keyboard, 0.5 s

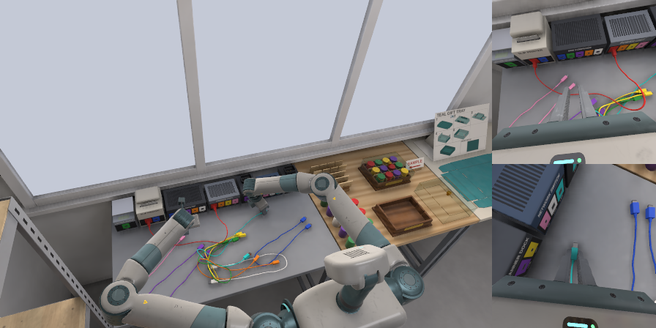R 133 1332 989, 29 94 19, 55 0 -84, 15. L -240 1198 791, -15 88 46, 95 0 31, 22. Base. Camera 1348, 2 71 71, 100 -3 0

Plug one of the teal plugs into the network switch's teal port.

R> r43 q1 x15
